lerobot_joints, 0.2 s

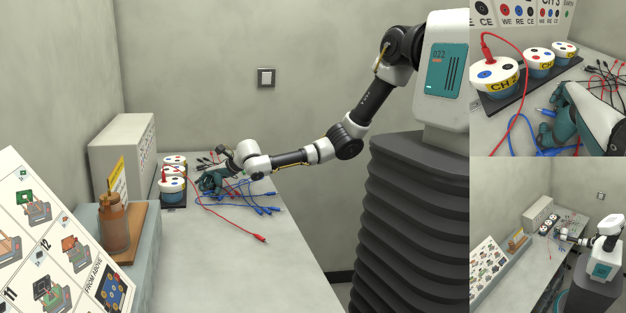R joints 3 27 76 -6 -45 91, 483 -496 -2, 46 15 -87, 31 -95 0, 29, tips 17 15 107, 16 75 108, 6 44 74, -10 40 66, -21 39 59. Torso joints 452. Base. Camera 715 561 512, -29 -90 -33, -95 31 0
{"j1.pos": 3.2, "j2.pos": 26.9, "j3.pos": 76.4, "j4.pos": -5.9, "j5.pos": -45.2, "j6.pos": 91.5, "grip.pos": 31, "thumb_x.pos": 17.2, "thumb_y.pos": 14.7, "thumb_z.pos": 107.2, "index_x.pos": 16.3, "index_y.pos": 74.5, "index_z.pos": 107.8, "middle_x.pos": 6.4, "middle_y.pos": 43.5, "middle_z.pos": 74.4, "ring_x.pos": -9.5, "ring_y.pos": 39.8, "ring_z.pos": 65.5, "little_x.pos": -21.0, "little_y.pos": 39.3, "little_z.pos": 59.2, "t1.pos": 452.2, "forward.pos": 0.0, "left.pos": 0.0, "turn_left.pos": 0.0}

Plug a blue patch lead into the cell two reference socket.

{"j1.pos": 3.3, "j2.pos": 26.7, "j3.pos": 75.8, "j4.pos": -6.5, "j5.pos": -44.7, "j6.pos": 91.7, "grip.pos": 23, "thumb_x.pos": 16.2, "thumb_y.pos": 19.1, "thumb_z.pos": 106.6, "index_x.pos": 17.3, "index_y.pos": 69.5, "index_z.pos": 107.8, "middle_x.pos": 6.4, "middle_y.pos": 43.5, "middle_z.pos": 74.6, "ring_x.pos": -9.6, "ring_y.pos": 39.9, "ring_z.pos": 65.7, "little_x.pos": -20.8, "little_y.pos": 39.3, "little_z.pos": 59.2, "t1.pos": 452.1, "forward.pos": 0.0, "left.pos": 0.1, "turn_left.pos": 0.0}
